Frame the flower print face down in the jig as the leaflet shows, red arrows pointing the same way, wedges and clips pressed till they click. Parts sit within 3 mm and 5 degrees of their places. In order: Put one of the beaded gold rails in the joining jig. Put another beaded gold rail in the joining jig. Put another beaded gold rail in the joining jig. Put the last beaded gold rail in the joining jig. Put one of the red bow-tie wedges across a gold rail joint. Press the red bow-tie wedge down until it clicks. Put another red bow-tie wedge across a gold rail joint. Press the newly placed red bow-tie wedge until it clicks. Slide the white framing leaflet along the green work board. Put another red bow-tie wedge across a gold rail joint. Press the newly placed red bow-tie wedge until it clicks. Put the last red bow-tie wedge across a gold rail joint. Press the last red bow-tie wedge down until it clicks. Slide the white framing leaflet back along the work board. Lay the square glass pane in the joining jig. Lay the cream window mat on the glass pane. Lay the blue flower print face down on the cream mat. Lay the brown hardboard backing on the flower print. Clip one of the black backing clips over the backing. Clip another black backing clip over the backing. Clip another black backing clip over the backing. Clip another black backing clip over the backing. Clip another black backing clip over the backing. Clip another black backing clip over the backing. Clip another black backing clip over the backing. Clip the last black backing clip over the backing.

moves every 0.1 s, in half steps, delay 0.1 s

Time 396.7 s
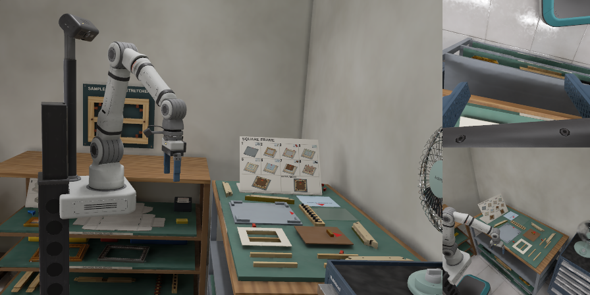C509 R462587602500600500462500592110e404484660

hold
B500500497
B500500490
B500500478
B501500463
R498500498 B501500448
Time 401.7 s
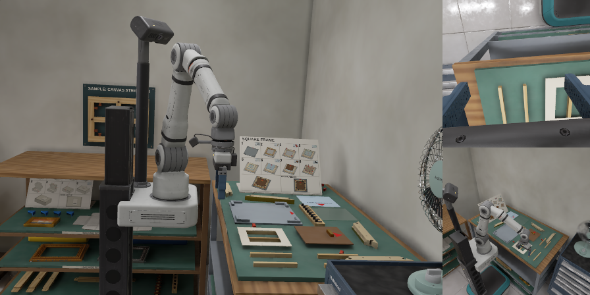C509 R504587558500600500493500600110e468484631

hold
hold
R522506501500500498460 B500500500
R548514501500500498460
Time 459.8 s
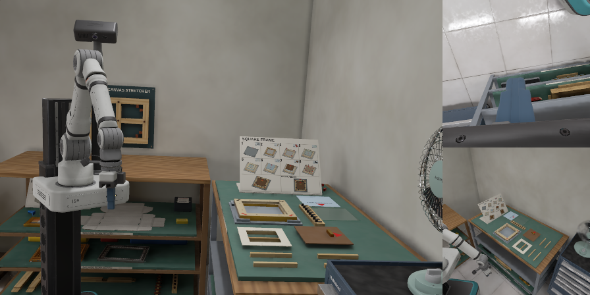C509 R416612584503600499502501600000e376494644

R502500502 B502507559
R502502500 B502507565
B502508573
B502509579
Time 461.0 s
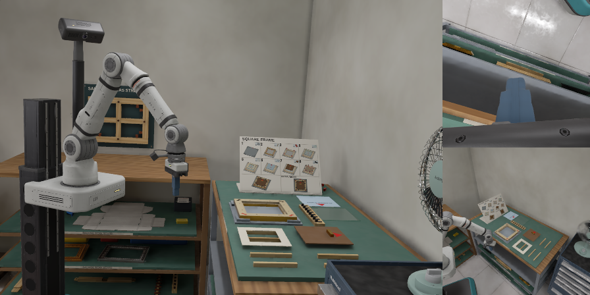C509 R465613638502600501448501585000e398494666

B503525603
B501526600
B499526601
B502531595
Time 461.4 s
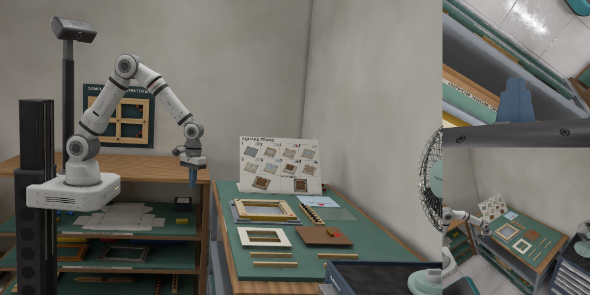C509 R477612672502600501426501567000e405494681

B502533588
R504504502 B497529586
B498534585
B498539576
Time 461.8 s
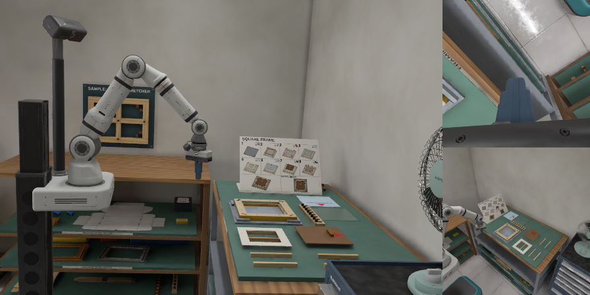C509 R481612705502600502412501547000e409494697

B497538585
B500540593
B504544586
B504542578
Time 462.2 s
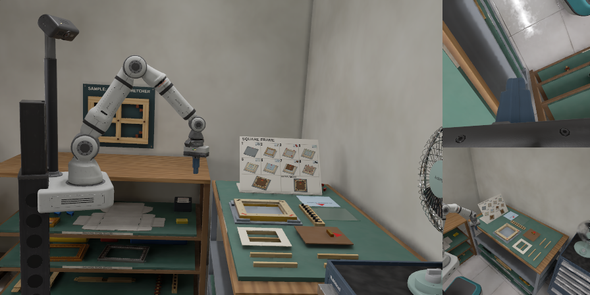C509 R476612732502600502404501529000e408494708

B505542573
B510547554
R503506512 B509545541
R502500494500502500500 B506544533
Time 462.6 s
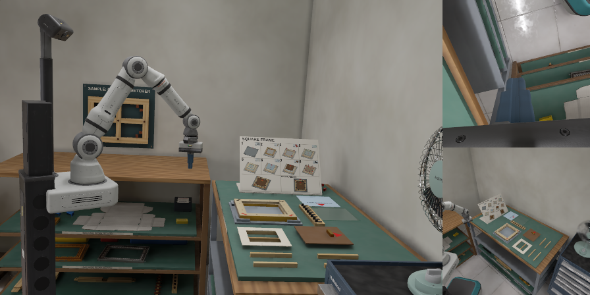C509 R468613759501600502400501509000e404494721

B506547522
B504548517
B503548519
B503548517
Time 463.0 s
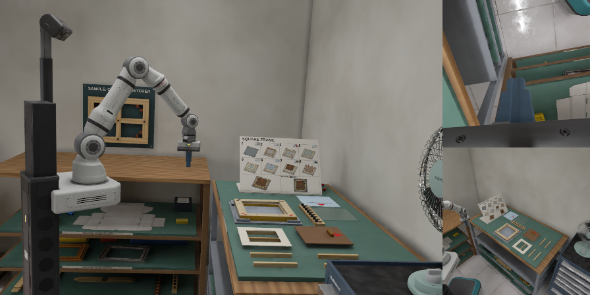C509 R465612765501600502400501503000e404494726

hold
B504549504
R500500496 B509549497
B515549484
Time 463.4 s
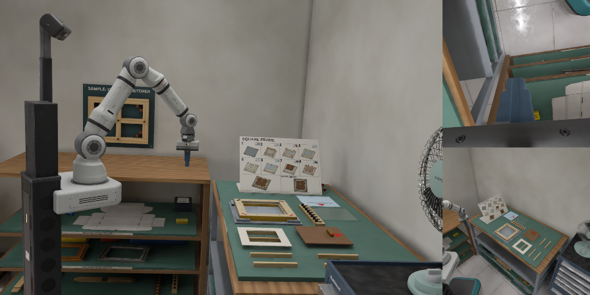C509 R463612770501600502400501499000e403494728

B520549470
R504502498 B524548461
B529547450
B534545440
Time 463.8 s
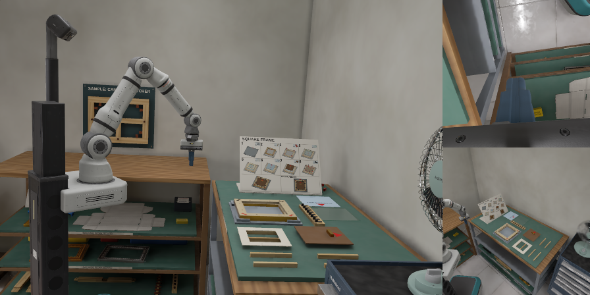C509 R469612775501600502400501499000e408494733

B539544432
R502500498 B543542425
B546540420
B548538416
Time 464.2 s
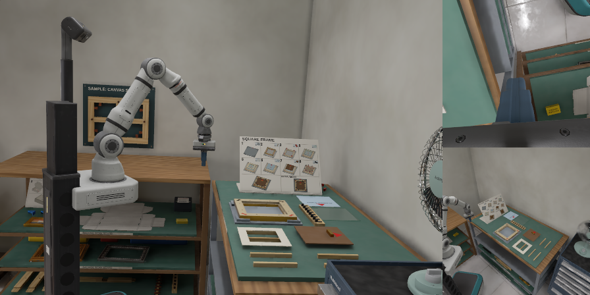C509 R487612775501600502400501507000e422494738

B551536413
B553533411
B554531409
B554528407
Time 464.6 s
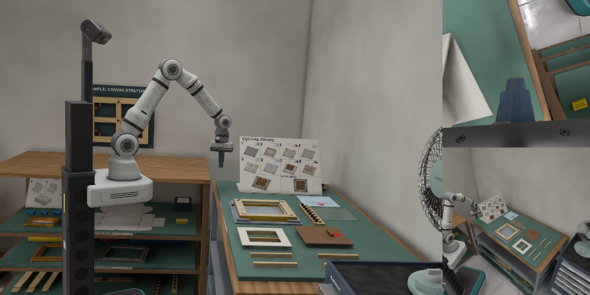C509 R510612772501600502402501518000e441494743

R500500498 B555525408
B555522409
B554520409
B552518410
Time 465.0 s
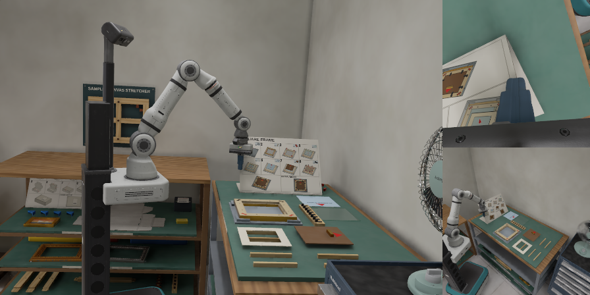C509 R534612765502600502405501531000e461494745

B550515414
B548513418
B545511421
B541510425
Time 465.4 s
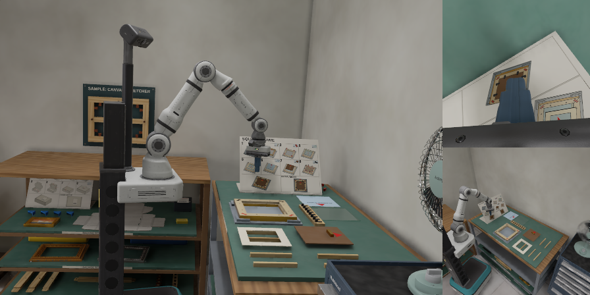C509 R554612756502600502409501541000e480494745

B536508430
B531507435
B525505440
B520504449
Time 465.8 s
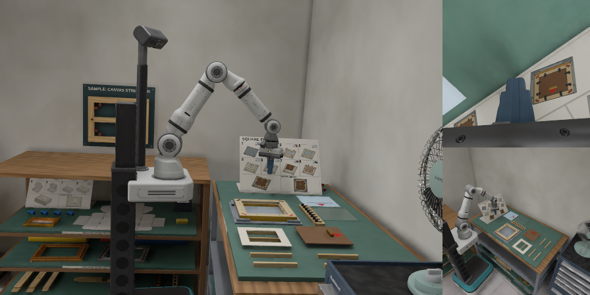C509 R568612748502600502413501549000e494494743

B514503459
hold
R500498502
R498498502
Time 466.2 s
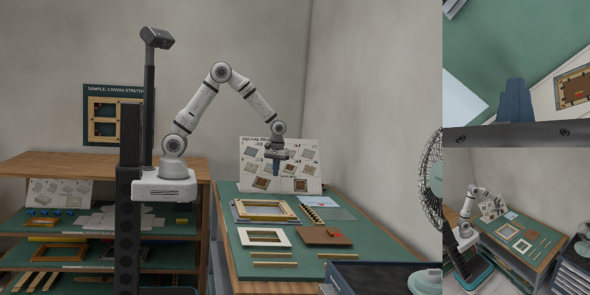C509 R573612740502600501417501555000e500494740

R500500504
hold
hold
R501484510502488502540 B500500500
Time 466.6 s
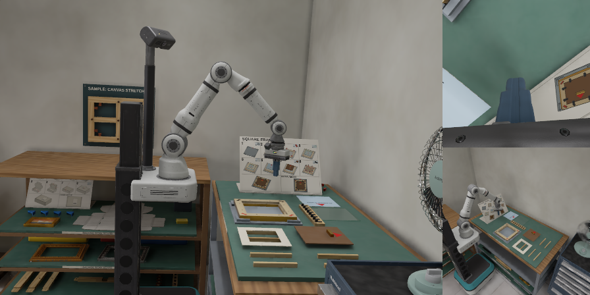C509 R573612739502600501417501556000e500494739

R505466522504472506500
R508440539505450512500
R507422551507434518500
R510408559505424520500
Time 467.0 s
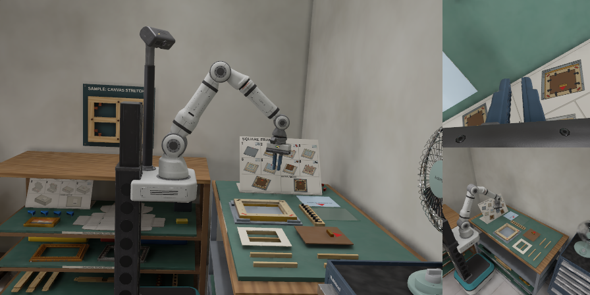C509 R574604745495600504406494534016e499493741

R512404563503422520500
R512404567499420520500
R514406569497420520500
R518408571495420520500
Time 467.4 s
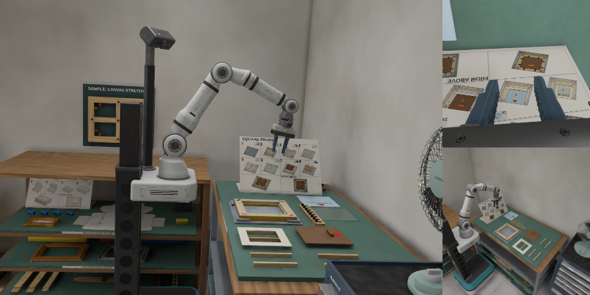C509 R576584758480598497404480479040e500494746

R519414573491420517500
R521424579489418515500
R521436583487418513500
R521452585483418511500
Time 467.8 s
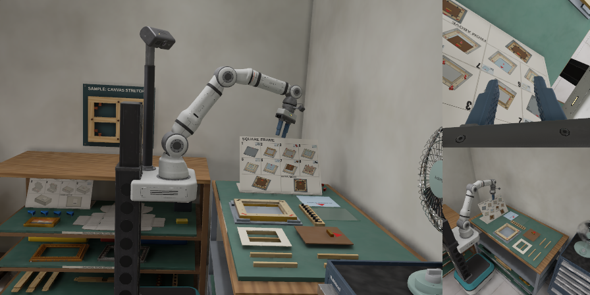C509 R579567774476595478434467432040e505498757

R518470587481418509500
R510496589482418505500
R503516584484424503500
R496524566488440501500
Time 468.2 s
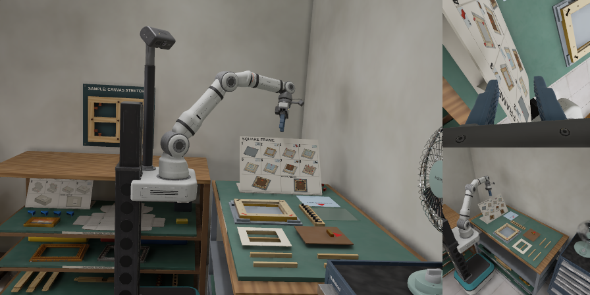C509 R582562792491589456483455412040e507504770

R495522544492460499500
R497514520496480498500
hold
R500500500
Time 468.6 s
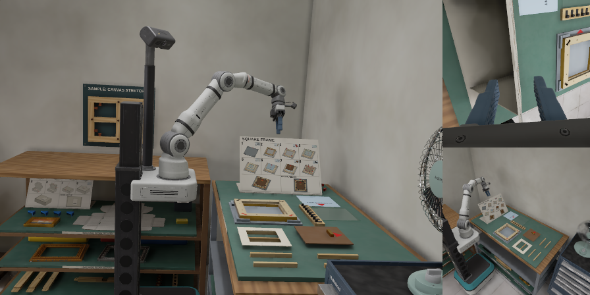C509 R581566799503587450505450414040e503504777

hold
R500504500
R501518492
R501536482
